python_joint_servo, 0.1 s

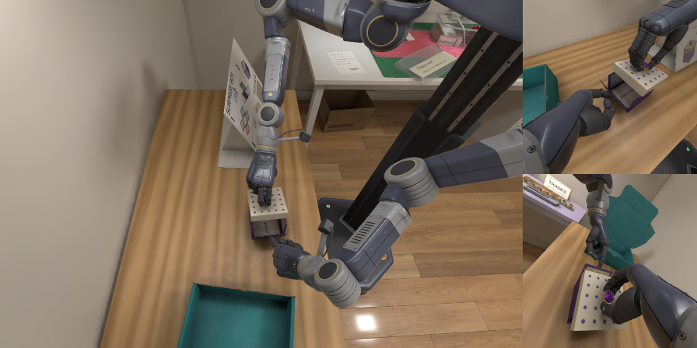R joints 71 78 -134 101 -8 -2 82, 432 -194 109, 13 22 -97, 79 57 24, 19, tips 15 29 124, 23 63 125, 6 63 125, -10 43 56, -22 41 51. L joints -43 45 62 55 -2 -89 -46, 468 -40 72, -52 -17 -84, -60 77 21, 0, tips 33 -78 95, 34 -110 121, 5 -41 64, -10 -38 59, -22 -38 54. Torso joints 668. Base. Camera 724 74 788, -40 -41 -82, -76 65 5
right.servo_j([1.237, 1.369, -2.332, 1.769, -0.140, -0.028, 1.428])
right.gripper.move(0.019)
right.move_thumb(0.015, 0.029, 0.124)
right.move_index(0.023, 0.063, 0.125)
right.move_middle(0.006, 0.063, 0.125)
right.move_ring(-0.010, 0.043, 0.056)
right.move_little(-0.022, 0.041, 0.051)
left.servo_j([-0.747, 0.777, 1.083, 0.964, -0.034, -1.558, -0.800])
left.gripper.move(0.000)
left.move_thumb(0.033, -0.078, 0.095)
left.move_index(0.034, -0.110, 0.121)
left.move_middle(0.005, -0.041, 0.064)
left.move_ring(-0.010, -0.038, 0.059)
left.move_little(-0.022, -0.038, 0.054)
torso.move(0.668)
base.move(0.000, 0.000, 0.000)

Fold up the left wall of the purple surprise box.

right.servo_j([1.234, 1.356, -2.337, 1.756, -0.144, -0.031, 1.423])
right.gripper.move(0.004)
right.move_thumb(0.016, 0.042, 0.120)
right.move_index(0.023, 0.056, 0.123)
right.move_middle(0.006, 0.056, 0.122)
right.move_little(-0.021, 0.041, 0.051)
left.servo_j([-0.734, 0.783, 1.108, 0.904, 0.005, -1.555, -0.803])
left.move_index(0.032, -0.110, 0.121)
left.move_middle(0.006, -0.040, 0.065)
